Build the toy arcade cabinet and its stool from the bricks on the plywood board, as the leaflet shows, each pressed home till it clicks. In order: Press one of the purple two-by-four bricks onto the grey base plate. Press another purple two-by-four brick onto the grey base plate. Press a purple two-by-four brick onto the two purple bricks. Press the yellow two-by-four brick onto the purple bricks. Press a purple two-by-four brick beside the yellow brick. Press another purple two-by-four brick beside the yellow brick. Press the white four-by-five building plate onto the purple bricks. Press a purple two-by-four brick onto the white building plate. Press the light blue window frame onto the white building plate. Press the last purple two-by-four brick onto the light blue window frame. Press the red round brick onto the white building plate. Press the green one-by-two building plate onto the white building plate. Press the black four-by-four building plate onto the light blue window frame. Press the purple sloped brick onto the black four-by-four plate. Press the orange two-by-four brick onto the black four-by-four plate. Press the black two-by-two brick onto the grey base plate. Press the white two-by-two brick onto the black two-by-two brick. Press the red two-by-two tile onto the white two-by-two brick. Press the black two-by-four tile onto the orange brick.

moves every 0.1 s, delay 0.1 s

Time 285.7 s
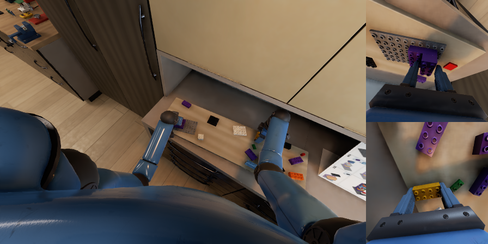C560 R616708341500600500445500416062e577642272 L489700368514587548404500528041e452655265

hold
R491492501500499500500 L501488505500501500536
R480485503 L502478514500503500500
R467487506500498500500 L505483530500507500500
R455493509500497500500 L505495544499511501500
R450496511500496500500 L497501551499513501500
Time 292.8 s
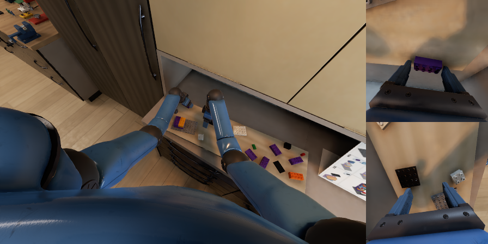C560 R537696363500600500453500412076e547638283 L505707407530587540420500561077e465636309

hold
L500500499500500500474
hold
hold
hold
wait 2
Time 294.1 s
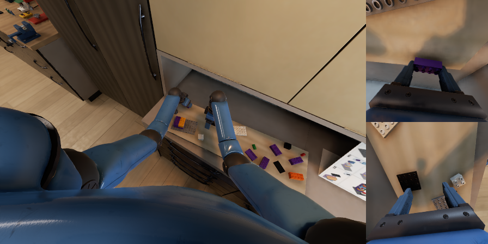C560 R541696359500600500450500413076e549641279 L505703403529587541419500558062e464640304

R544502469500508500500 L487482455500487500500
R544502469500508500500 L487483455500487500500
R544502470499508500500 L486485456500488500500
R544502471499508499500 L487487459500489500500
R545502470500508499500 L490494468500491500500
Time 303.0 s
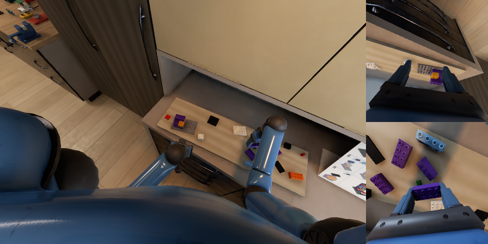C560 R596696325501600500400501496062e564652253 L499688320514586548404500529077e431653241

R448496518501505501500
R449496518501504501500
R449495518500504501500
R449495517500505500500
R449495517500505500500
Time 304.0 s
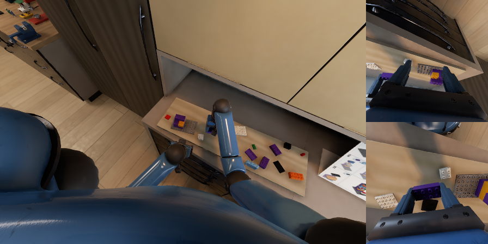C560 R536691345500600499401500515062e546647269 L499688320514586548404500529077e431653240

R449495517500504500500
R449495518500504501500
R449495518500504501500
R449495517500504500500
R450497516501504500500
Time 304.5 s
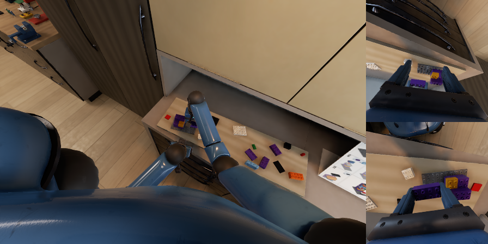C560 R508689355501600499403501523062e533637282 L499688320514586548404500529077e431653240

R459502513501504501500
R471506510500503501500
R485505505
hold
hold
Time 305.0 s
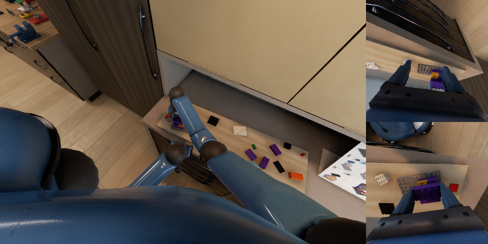C560 R491690360500600499404501528062e525629288 L499688320514586548404500529077e431653240

R501500500
R500500500
hold
R500501501
R501502502
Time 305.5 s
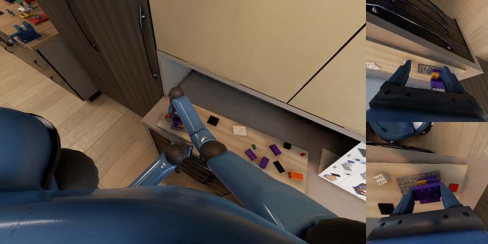C560 R491690360500600500404500528062e525628289 L499688320514586548404500529077e431653240

R501503501
R500504501
R500507500
R500510501
R500510501
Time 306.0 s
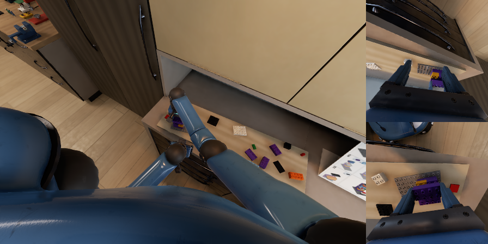C560 R491693361500600499404500528062e525628289 L499688320514586548404500529077e431653240

R500507501
R500505501
R500505500
R501507499
R501510498
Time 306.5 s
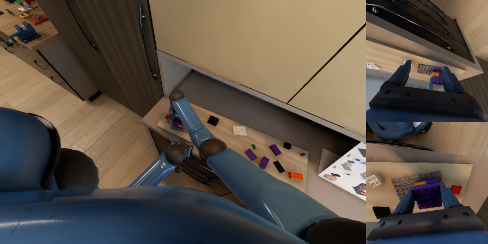C560 R491697362500600500404500528062e525627291 L499688320514586548404500529077e431653241

R503515497499500499500
R503520495498500499500
R504519495
hold
hold
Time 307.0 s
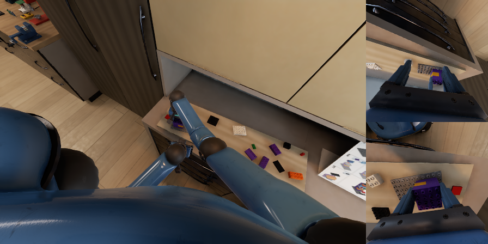C560 R491698363500600500404500528062e525626292 L499688320514586549404500529077e431653242

R502510497
R500502498499500500511
R500500499500500500500
hold
R500500499
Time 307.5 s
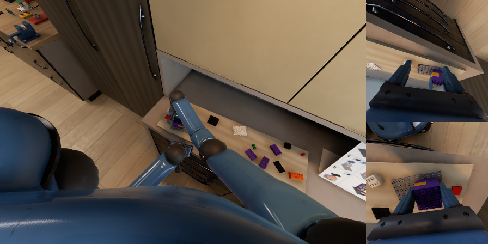C560 R491697361500600500404500528063e525627289 L499688319514586548404500529077e431653240

R500497499
R502486500
R507475500500500500520
R522475498500499500500
R539483496500498500500
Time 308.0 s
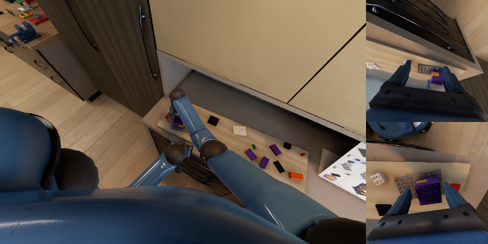C560 R494690361500600500404500528093e528630287 L499688320514586548404500529077e431653240

R549494495500497500500
R553504495499496500500
R554509496499496500500
R554510496500497499500
R553510496500497499500
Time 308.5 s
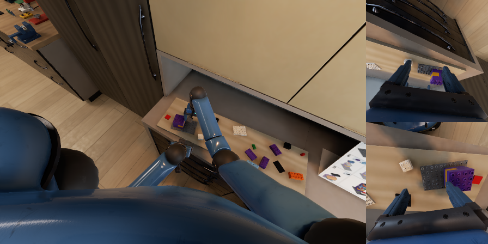C560 R521690359499600500402499522093e541639281 L499688320514586548404500529077e431653240

R552509495500497500500
R553509495500497500500
R554510495500497499500
R553509496500497499500
R553509496500496499500
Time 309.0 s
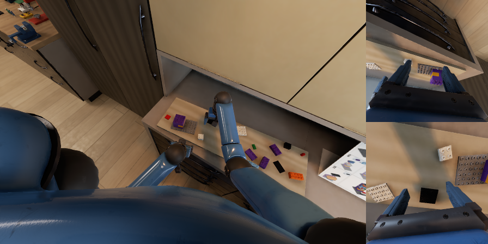C560 R550695356500600500401500516093e553643276 L499688320514586548404500529077e431653241

R552510496500496500500
R552510496500497500500
R551508496500497499500
R548507496500497499500
R537506497
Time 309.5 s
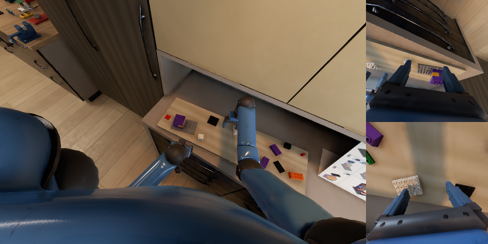C560 R576700354500600500400500510093e562643276 L499688320514586548404500529077e431653240

R525505498500499500500
R513502499
hold
hold
hold
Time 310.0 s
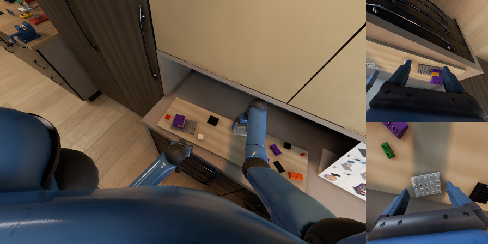C560 R589702353500600500400500507093e567642277 L499688320514586548404500529077e431653240

hold
R500506500
R500513501
R500515501
R500514500
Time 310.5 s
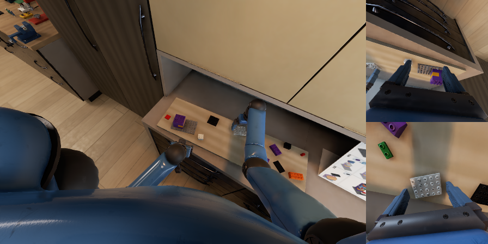C560 R589705353500600500400500508093e567642277 L499688320514586548404500529077e431653241

R500511499
R500507500
R500503500
hold
R500500500500499500474
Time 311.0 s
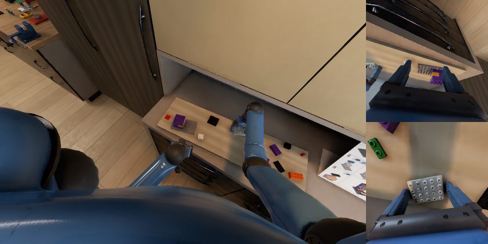C560 R589710354500600500400500508093e567641277 L499688320514586548404500529077e431653240

hold
hold
hold
hold
hold
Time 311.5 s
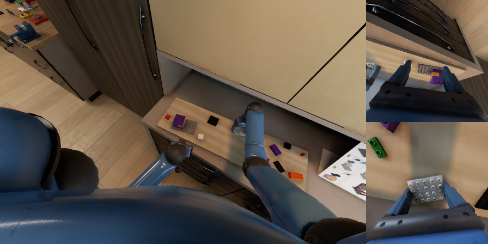C560 R589710354500600500400500507079e567641278 L499688320514586548404500529077e431653240

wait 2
R490491501500501500500
R478482502500502500500
R464482504500503499500
R452487506500503500500
R446489507500503500500
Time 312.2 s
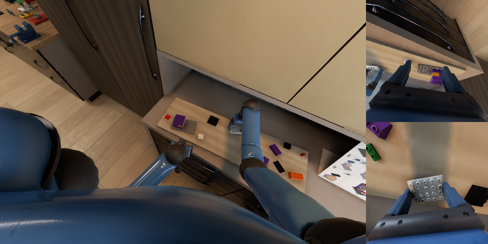C560 R577704355501600500401501510079e560643277 L499688320514586548404500529077e431653241

R446489506500503500500
R447489506500504501500
R447490506500504501500
R447489507500503500500
R446489507500503500500
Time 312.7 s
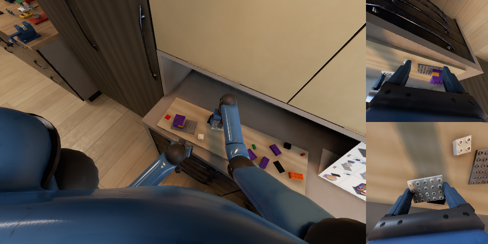C560 R550699358501600500401501516079e552642278 L499688320514586548404500529077e431653240

R446489507500503501500
R447489507500503501500
R447490506500504501500
R447490506500504500500
R447489506500503500500
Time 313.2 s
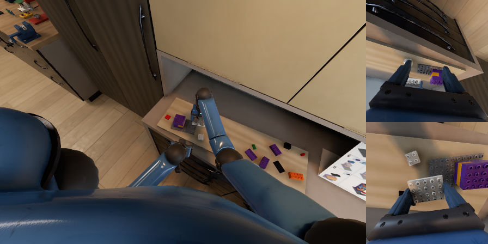C560 R520693362500600500403500523079e539636285 L499688320514586548404500529077e431653240

R448490506500503501500
R457497505500503501500
R470503504
R485504502
hold
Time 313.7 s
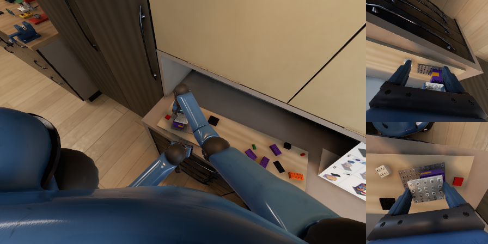C560 R496690365500600499404501528079e527626292 L499688320514586548404500529077e431653240

hold
R501499500
hold
hold
R499502501
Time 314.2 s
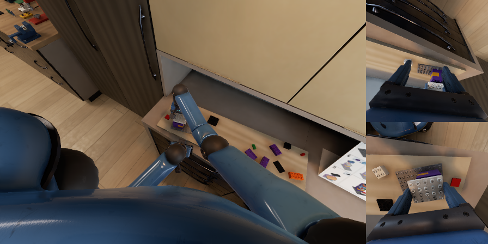C560 R495691365500600500404500527079e526625292 L499688320514586548404500529077e431653240

R499504501
R500504500
R500504500
R500504500
R500504500
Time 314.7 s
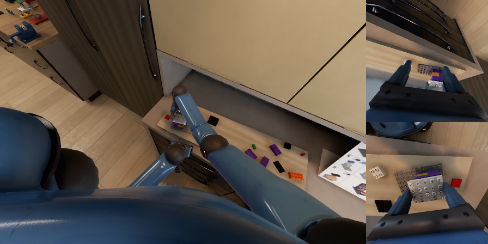C560 R494693366500600499404500527079e526624293 L499688320514586548404500529077e431653240

R501507499
R502512497499500499500
R503520496498500498500
R505527494497500498500
R505528494497500498500
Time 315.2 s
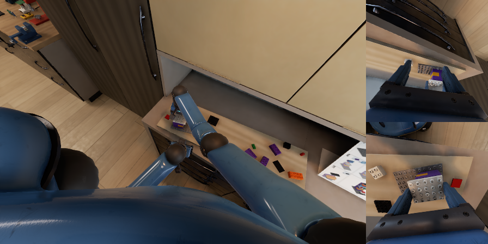C560 R494694368500600500404500528079e525623296 L499688321514586549404500529077e431653242

hold
hold
R502513496498500499500
R500502499499500500510
R500500499500500500500
hold
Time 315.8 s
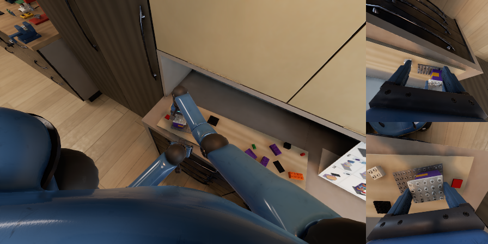C560 R495694366500600500404500528079e526624293 L499688320514586548404500529077e431653241

hold
R500496499
R502485499
R506474497500500500460
R520475489500502500460
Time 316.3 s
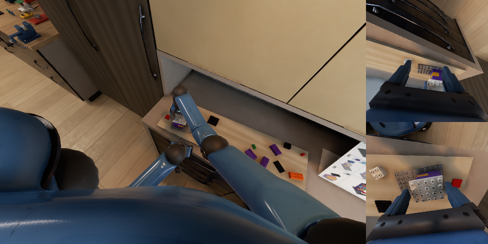C560 R495690365500600500404500528089e527627291 L499688320514586548404500529077e431653241

R535482481499504500460
R545494476499505500500
R548503474500505500500
R549508473500505499468
R549509473499505499500
